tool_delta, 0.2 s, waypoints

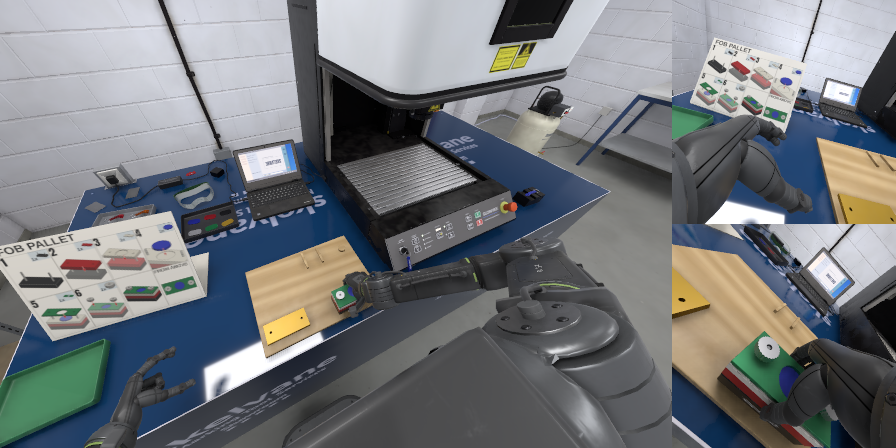R 54 673 321, 0 100 -1, -49 1 87, 52, tips 14 8 105, 17 72 105, 3 72 105, -11 72 102, -23 77 91. L -334 559 99, 51 58 63, 78 0 -63, 74, tips 12 4 104, 20 -83 105, 5 -83 105, -8 -34 55, -18 -32 50. Base. Head -26 47. Camera 722, 0 73 68, 100 0 0

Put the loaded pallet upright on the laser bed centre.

R500503468499500500485t502545484i500473495m501485497r500494500l500497501 L500501499500500500500t500500500i500500500m500500500l500500500 B500500500
